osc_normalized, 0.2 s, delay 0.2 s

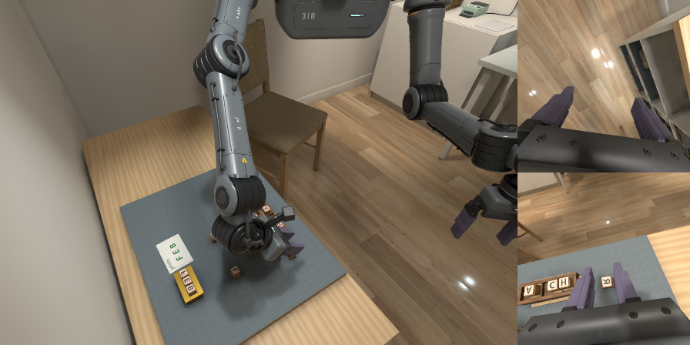R 572 -133 76, -33 63 -71, 89 46 0, 33. L 593 287 134, 8 -10 -99, -13 -99 9, 94. Base. Camera 972 -207 710, -71 -1 -70, 0 100 -2

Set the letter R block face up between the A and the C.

[0.006, -0.005, -0.096, 0.000, 0.000, 0.000, 0.30, 0.000, 0.000, 0.000, 0.000, 0.000, 0.000, -1.00, 0.000, 0.000, 0.000]
